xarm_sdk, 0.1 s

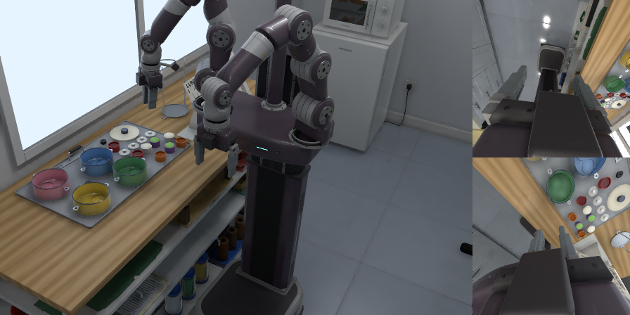R 168 -373 344, 6 -5 -100, -43 -90 2, 32. L 409 58 387, 0 0 -100, 0 -100 0, 94. Base. Camera 1352 652 1174, -72 -41 -56, -51 86 4
right.set_servo_cartesian([167.9, -373.4, 343.8, 178.7, -4.3, -25.6])
right.set_gripper_position(287)
left.set_servo_cartesian([409.2, 57.7, 387.0, -180.0, 0.1, 0.0])
left.set_gripper_position(850)
base.move(0.0, 0.0, 0.0)

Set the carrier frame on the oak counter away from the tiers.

right.set_servo_cartesian([114.8, -411.8, 338.1, 177.3, -5.0, -34.5])
left.set_servo_cartesian([409.3, 57.4, 387.0, -180.0, 0.1, 0.0])
